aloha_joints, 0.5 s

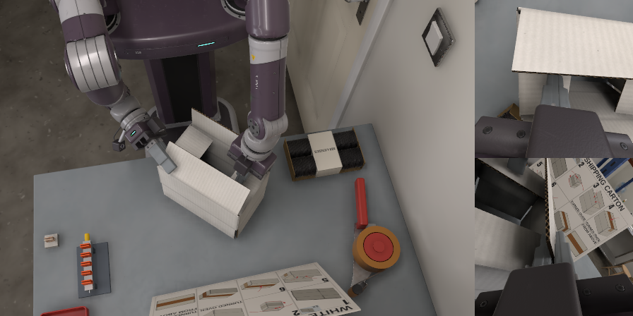R joints -7 49 37 123 -24 -103 -66, 427 -57 184, 84 49 -24, 46 -40 79, 8. L joints -5 36 15 100 -150 -25 111, 480 103 174, 10 -22 -97, -74 -67 8, 0. Torso joints 787. Base. Camera 895 4 1205, -41 9 -91, 18 98 1
[-0.091, 0.623, 0.266, 1.749, -2.613, -0.437, 1.931, 0.00, -0.121, 0.853, 0.645, 2.147, -0.410, -1.793, -1.147, 0.08, 0.787, 0.000, 0.000, 0.000]

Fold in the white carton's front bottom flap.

[-0.115, 0.653, 0.255, 1.720, -2.622, -0.445, 1.965, 0.00, -0.070, 0.873, 0.628, 2.118, -0.463, -1.746, -1.120, 0.05, 0.787, 0.000, 0.000, 0.000]
